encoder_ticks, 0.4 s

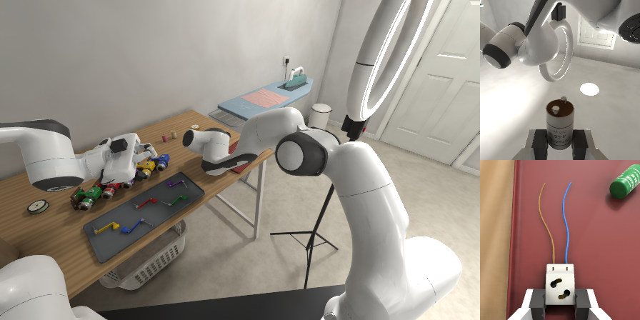R joints 19 51 25 76 -70 70 -64, 733 -11 21, 48 -50 -72, -72 -69 0, 24. L joints -127 40 120 154 77 66 -134, 458 233 274, 17 -97 15, 98 18 3, 19. Camera -79 -8 646, 78 -7 -63, -10 -100 0
2261,2630,2337,2908,1247,2848,1315,24,608,2507,3412,3802,2926,2794,520,19

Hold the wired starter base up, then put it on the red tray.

2261,2625,2338,2910,1248,2849,1312,0,607,2507,3413,3802,2926,2794,520,0
